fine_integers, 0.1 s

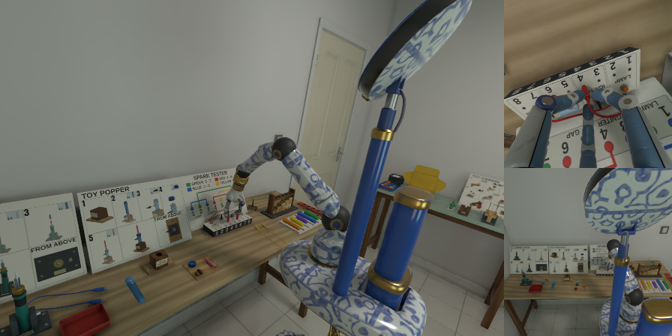R 589 51 82, 14 12 -98, 77 61 19, 16, tips 0 -14 146, 14 8 147, -14 9 147. Base. Camera -259 932 711, 61 -74 -29, -74 -66 13
58873,5094,8165,13288,27497,2691,1586,0,-1438,14602,1445,833,14693,-1425,875,14672,0,0,0

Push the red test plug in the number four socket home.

58862,5005,8480,13485,27889,1511,1647,0,-1580,14613,1437,823,14696,-1456,925,14641,-5,-3,-1
